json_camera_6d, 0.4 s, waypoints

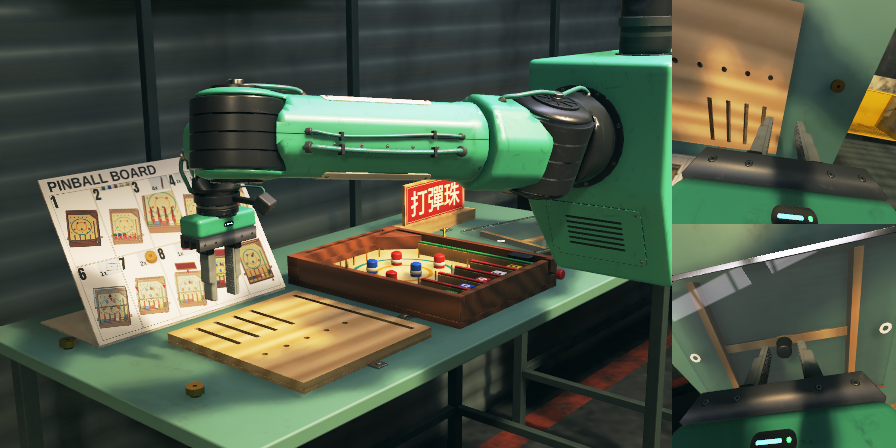R 496 -12 2129, 3 97 23, -83 16 -54, 39. L -175 100 1402, 2 97 23, -68 18 -71, 32. Base. Camera 519, -2 -97 -23
{"right": {"position": [0.496, -0.012, 2.129], "rotation": [0.563, 0.176, -0.807, -0.826, 0.157, -0.542], "gripper": 0.039}, "left": {"position": [-0.175, 0.100, 1.402], "rotation": [0.729, 0.141, -0.670, -0.684, 0.184, -0.706], "gripper": 0.032}, "base": [0.000, 0.000, 0.000]}

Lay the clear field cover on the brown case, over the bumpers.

{"right": {"position": [0.497, -0.006, 2.130], "rotation": [0.563, 0.177, -0.807, -0.826, 0.157, -0.542], "gripper": 0.039}, "left": {"position": [-0.174, 0.100, 1.402], "rotation": [0.731, 0.150, -0.665, -0.682, 0.183, -0.708], "gripper": 0.032}, "base": [0.000, 0.000, -0.001]}
